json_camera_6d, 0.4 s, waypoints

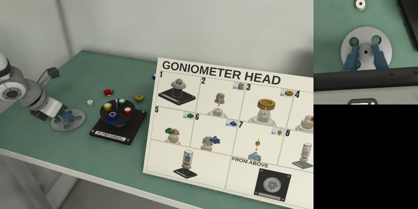R -295 37 753, 29 39 87, 83 35 -43, 29. Base. Camera 527, 0 -77 -63
{"arm": {"position": [-0.295, 0.037, 0.753], "rotation": [0.474, -0.851, 0.224, 0.831, 0.349, -0.433], "gripper": 0.029}, "base": [0.000, 0.000, 0.000]}

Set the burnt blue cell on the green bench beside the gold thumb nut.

{"arm": {"position": [-0.295, 0.037, 0.753], "rotation": [0.474, -0.851, 0.225, 0.831, 0.348, -0.434], "gripper": 0.042}, "base": [0.000, 0.000, 0.000]}
